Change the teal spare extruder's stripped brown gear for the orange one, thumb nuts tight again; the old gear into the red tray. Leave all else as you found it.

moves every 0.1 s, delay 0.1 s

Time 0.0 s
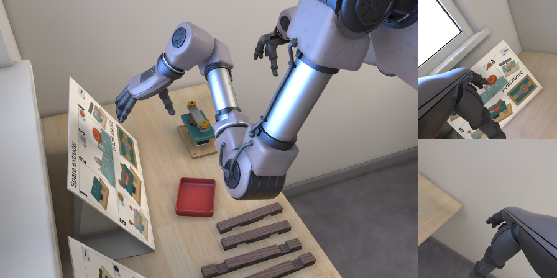C540 R549678556500600500464500593096t515488623i526605624m505606625r484606622l460602603e615624473 L464654459497600504600503505096t515512623i526395624m505394625r484394622l460398603e522637389

hold
B503498494
B511492479
B521485461
B527480449
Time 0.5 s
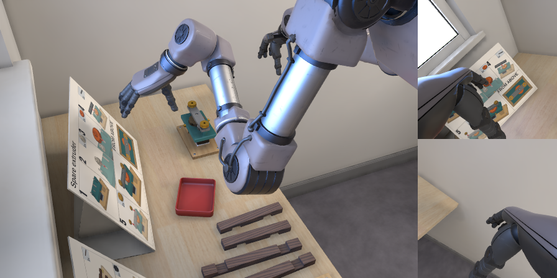C540 R558678563500600500469500595096t515488623i526605624m505606625r484606622l460602603e619624477 L468654471497600504600503500096t515512623i526395624m505394625r484394622l460398603e523637398

B527480448
B522484458
B512491477
hold
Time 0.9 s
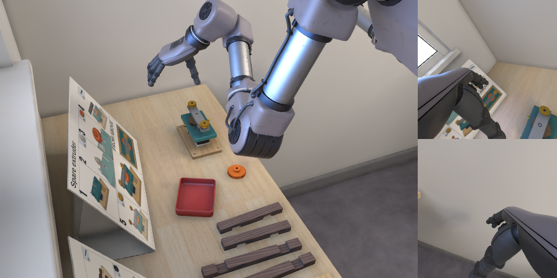C540 R580678579500600500480500598096t515488623i526605624m505606625r484606622l460602603e630624485 L480654498497600504599503488096t515512623i526395624m505394625r484394622l460398603e525637417

hold
hold
hold
hold
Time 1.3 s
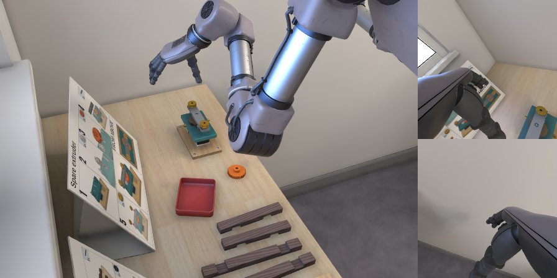C540 R580678578500600500480500598096t515488623i526605624m505606625r484606622l460602603e631624486 L480654498497600504599503488096t515512623i526395624m505394625r484394622l460398603e525637419

hold
R500501500 L500501500
R500507500e500507500 L500507500e500507500
R500515500e500516500 L500515500e500516500
R501522500e500522500 L500521500e500522500
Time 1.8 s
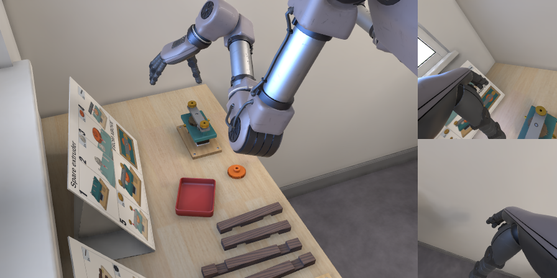C540 R580680579500600500480500598096t515488623i526605624m505606625r484606622l460602603e631626486 L480656498497600504599503488096t515512623i526395624m505394625r484394622l460398603e525640419

R500523500e500523500 L500522500e500523500
R500518500e500520500 L500519500e500520500
R500510500e500512500 L500511500e500512500
hold
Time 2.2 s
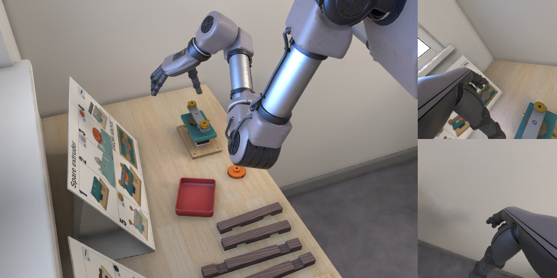C540 R581688578500600500480500598096t515488623i526605624m505606625r484606622l460602603e631634486 L480664498497600504599503488096t515512623i526395624m505394625r484394622l460398603e525648419

hold
hold
hold
hold
hold
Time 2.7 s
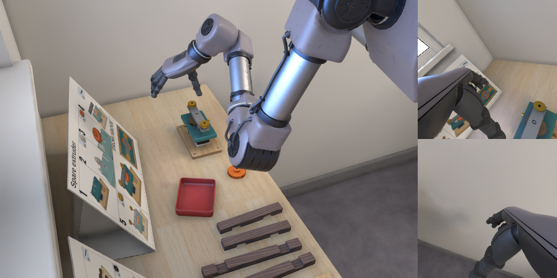C540 R581688579500600500480500598096t515488623i526605624m505606625r484606622l460602603e631634486 L480665498497600504599503488096t515512623i526395624m505394625r484394622l460398603e525648419

L500501500499503500500
L500502500497508500500
L499503501495513500500
L499503501494518500500
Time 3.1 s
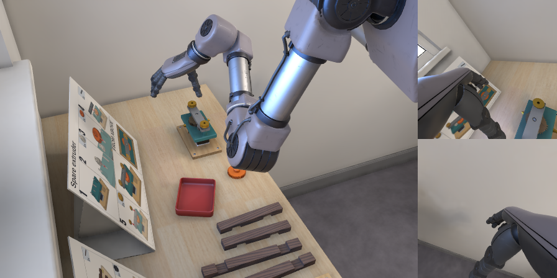C540 R581688579500600500480500598096t515488623i526605624m505606625r484606622l460602603e631634486 L480665498497600501598503480096t515512623i526395624m505394625r484394622l460398603e525648418

L500504501493523501500
L501505501491528502500
L502506501490533502500
L502505501490537503500
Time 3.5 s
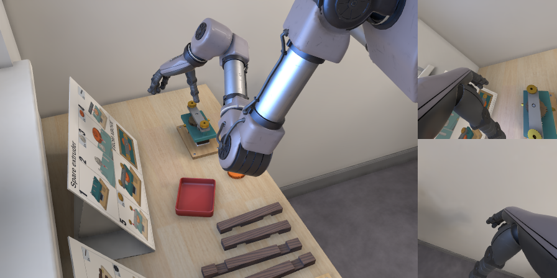C540 R581688579500600500480500598096t515488623i526605624m505606625r484606622l460602603e631634486 L480667498493599489581499442096t515512623i526395624m505394625r484394622l460398603e519645412

L503505500490540504500
L505505501491542505500
R500500500 L507504501491545507500
L508503501493545508500
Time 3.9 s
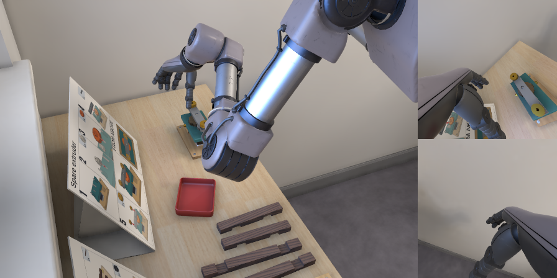C540 R581688579500600500480500598096t515488623i526605624m505606625r484606622l460602603e631634486 L481669498479596484541494409096t515512623i526395624m505394625r484394622l460398603e512641406

L510503501494545508500
L512502501496545508500
L514501502498545508500
L515500502500543508500
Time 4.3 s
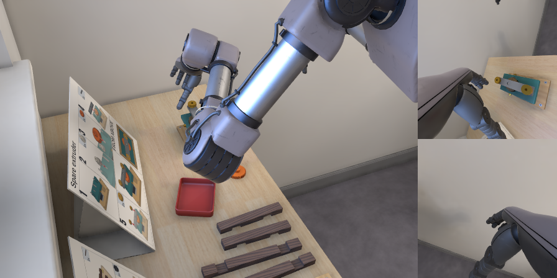C540 R581688578500600500480500598096t515488623i526605624m505606625r484606622l460602603e631634486 L486670499458591499471486405096t515512623i526395624m505394625r484394622l460398603e501631397

L516499502502541508500
L517498501503537508500
L518498501504534507500
L517498501505529506500
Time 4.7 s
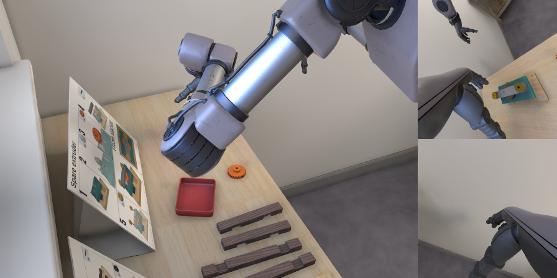C540 R580688578500600500480500598096t515488623i526605624m505606625r484606622l460602603e631634486 L492669501454585524431482430096t515512623i526395624m505394625r484394622l460398603e495624394

L515497501505525505500
L514497500505522504500
L512497500505518503500
L510498500504514503500
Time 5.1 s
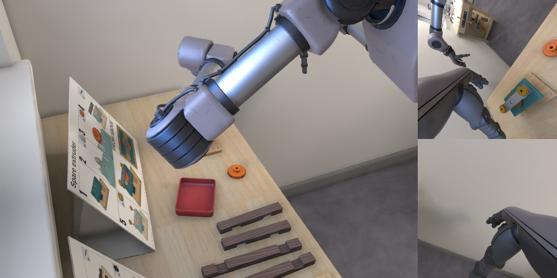C540 R581688579500600500480500598096t515488623i526605624m505606625r484606622l460602603e631634486 L499667502461579548411481459096t515512623i526395624m505394625r484394622l460398603e488615391

L506499500503509502500
L504499501
hold
L501500500
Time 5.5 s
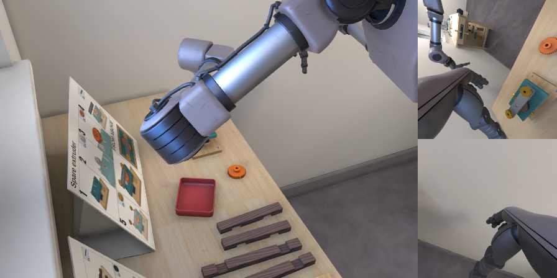C540 R581688578500600500480500598096t515488623i526605624m505606625r484606622l460602603e631634486 L501667502463577553408480465096t515512623i526395624m505394625r484394622l460398603e488614391

hold
L500500500500501500500
hold
L499500500500500500500r500502500
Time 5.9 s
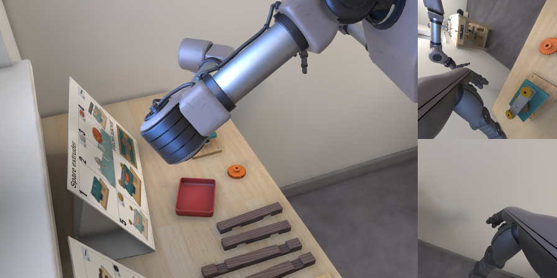C540 R581688579500600500480500598096t515488623i526605624m505606625r484606622l460602603e631634486 L501667502464577553408480466096t515512623i526395624m505394625r484394622l460398603e487613391

Lr502525500l502510504
L500500500r505555484l508539504
Lr504558458l512560482
Lr502537446l510550455
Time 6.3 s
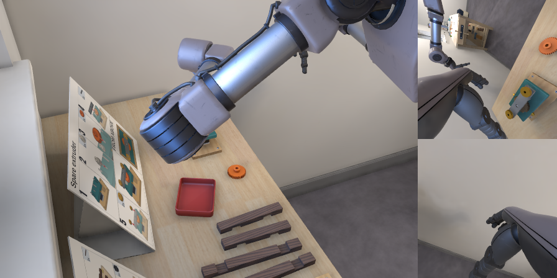C540 R581688578500600500480500598096t515488623i526605624m505606625r484606622l460602603e631634486 L501667502464577553408480466096t515512623i526395624m505394625r488449604l469440605e487613391

Lr500510465l504522458
Lr500501485
Lr500500496l500501494
L500502500497501498500t500498501i500502501m500502500l500500495
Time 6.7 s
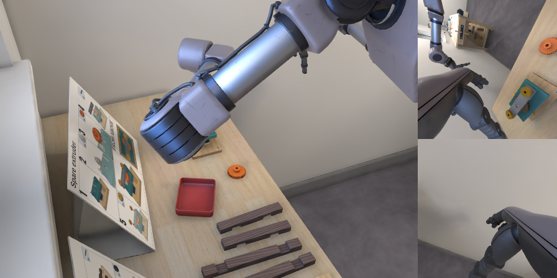C540 R581688578500600500480500598096t515488623i526605624m505606625r484606622l460602603e631634486 L501667502464577553408480466096t515512623i526395624m505394625r489460567l473462563e487613391

L499507501487507492500t500495501i499505501m500506500
L497514501477513486500t500492501i499508501m500509500l500499498
L499523502473516484500t500490501i499509500m500510500
L504533502471516485500t500490500i499510500m500510500
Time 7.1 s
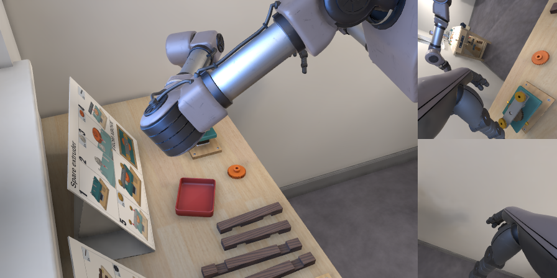C540 R580688579500600500480500598096t515488623i526605624m505606625r484606622l460602603e631634486 L500672502480590538403486481089t515505624i525402626m505401625r489460566l473462559e486616399

L507537503471516487500t500489500i499510500m500510500
L505534504473515490500t500489500i499510500m500511500
L504527503482510494500t500489500i499510500m500511500
L503519500t500489500i499510500m500511500
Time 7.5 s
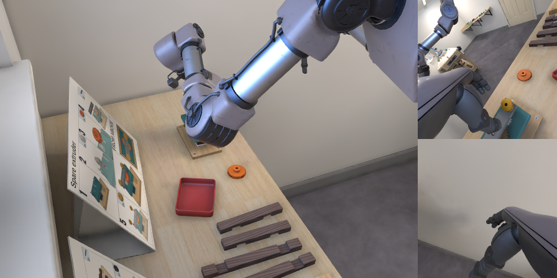C540 R581688579500600500480500598096t515488623i526605624m505606625r484606622l460602603e631634486 L503687502501600504400501505062t515492624i524415626m505415625r489460566l473462560e504637427

L501511498t500490500i499511500m500511500
L500504499499500501500t500490500i499507500m500510500
Lt500496500i500505500m500505500
Lt500497500i500504500m500503500
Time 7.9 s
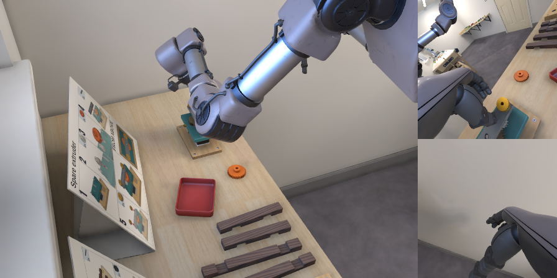C540 R581688579500600500480500598096t515488623i526605624m505606625r484606622l460602603e631634486 L503690502502600500400502506036t515479625i523427626m505429625r489460566l473462560e508639433

Lt500500499i500502500
L499500498t500491498i500506499m500506499r500500498l500500499
L498500488t500498500i500501500m500501500r500500499l500501500
L497500476t500494499i500504499m500503499l500500499
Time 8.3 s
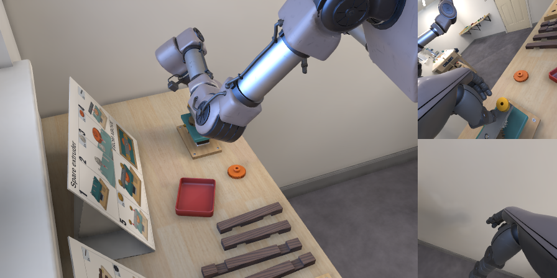C540 R581688579500600500480500598096t515488623i526605624m505606625r484606622l460602603e631634486 L503690501502600500400502506028t515474623i522432625m505432625r489460565l473462559e508639433

L500500470t500503501i500498500m500498500r500500501l500500501
L500501468499499500500
L484504473t510497501
L468505486t510493500
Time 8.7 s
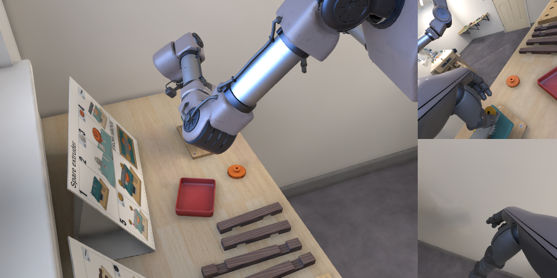C540 R580688579500600500480500598096t515488623i526605624m505606625r484606622l460602603e631634486 L502690490500600501400500506035t512481624i522431625m505431625r489460566l473462560e503636421

L474499510t503497500
L494498527500500500500t499499500
L504500539m500502500
L501498544t498500500m500507499
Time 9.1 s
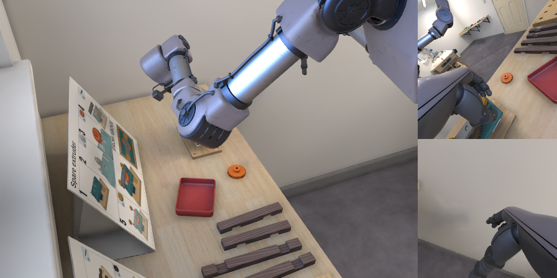C540 R581689577500600500480500598096t515488623i526605624m505606625r484606622l460602603e631634486 L495691493502600499400502506035t516476624i523430625m505422627r489460566l473462560e500634424

L514498524m500508499
L533500500i499509499m500502500
L528502482i500502500
L505500477m500499500
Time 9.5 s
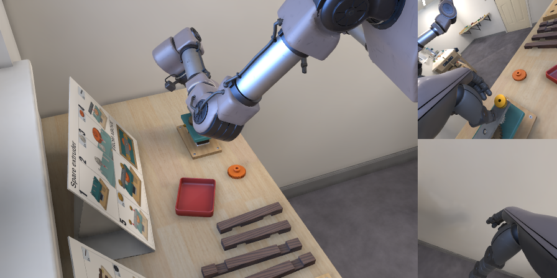C540 R581689578500600500480500598096t515488623i526605624m505606625r484606622l460602603e631634486 L504691499501600500400501506032t513477624i522431625m505431626r489460566l473462560e508639430

L495499473
L498501469t507497500
L485501475t509491500
L467500491t506491499
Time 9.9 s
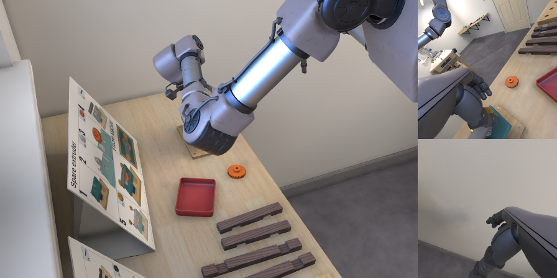C540 R580689578500600500480500598096t515488623i526605624m505606625r484606622l460602603e631634486 L502691489501600500400501506034t514479625i523430625m505430625r489460566l473462560e503636420

L473498512t500498500
L495499526
L504500538t498501500
L500499542t499501500m500508498
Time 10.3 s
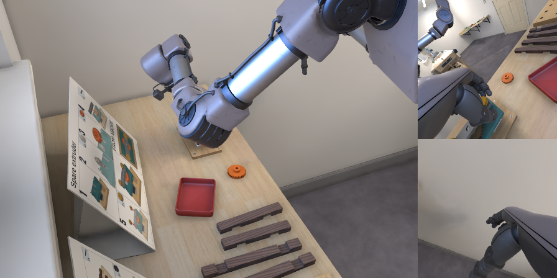C540 R581689578500600500480500598096t515488623i526605624m505606625r484606622l460602603e631634486 L496691496502600500400502506036t516475625i523425626m505425627r489460566l473462560e502635429

L514498523m500508498
L533500501i499509499m500502500
L527501483i500502500m500499501
L505500476m500498500
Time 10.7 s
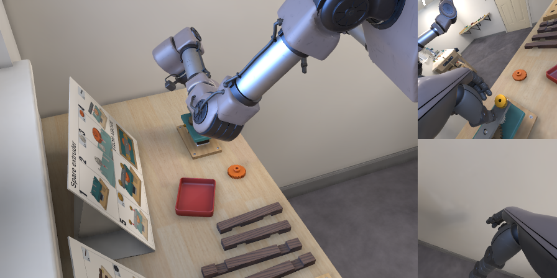C540 R581689578500600500480500598096t515488623i526605624m505606625r484606622l460602603e631634486 L504691499501600500400501506031t514477624i522431625m505431625r489460566l473462560e508639430

L495499472m500499500
L498501469t507498500
L485501476t509491500
L467500490t506490499
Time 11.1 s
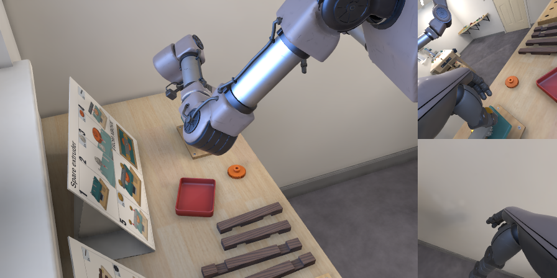C540 R580689578500600500480500598096t515488623i526605624m505606625r484606622l460602603e631634486 L502690489501600500400501506035t514480625i522430626m505430625r489460566l473462560e503636420

L472498511t501497500
L494499527t499500500
L504500538
L500499543t498501500m500508498
